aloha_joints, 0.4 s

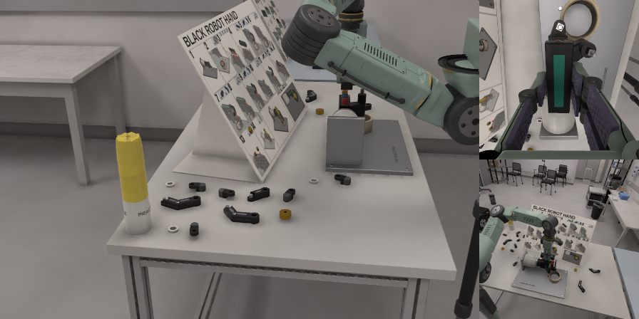R joints -11 115 70 113 59 97 -19, 462 -319 193, 0 0 -100, -100 0 0, 29. Torso joints 618. Base. Camera 503 1105 609, 16 -89 -43, -99 -17 -2
[-0.186, 2.001, 1.221, 1.976, 1.034, 1.690, -0.333, 0.24, 0.618, 0.000, 0.000, 0.000]

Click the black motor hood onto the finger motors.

[-0.185, 1.978, 1.273, 2.019, 1.079, 1.647, -0.355, 0.00, 0.618, 0.000, 0.000, 0.000]
